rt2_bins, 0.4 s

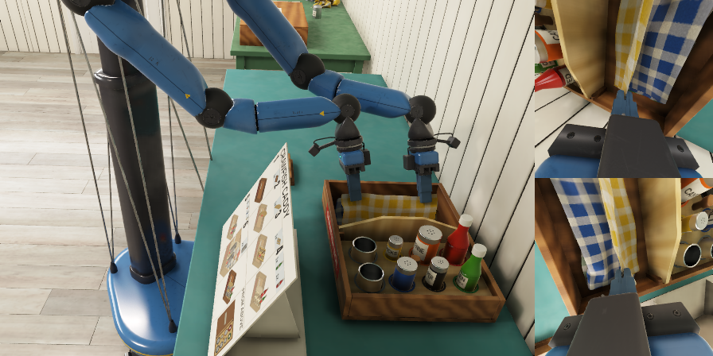R 604 106 102, 35 -14 -93, 55 -77 33, 2. L 748 215 100, 36 -24 -90, -54 74 -41, 2. Base. Camera 963 -807 799, -47 68 -57, 81 59 4

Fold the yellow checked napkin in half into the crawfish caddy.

0 110 152 107 139 131 129 240 110 153 108 134 129 128 241 128 128 128
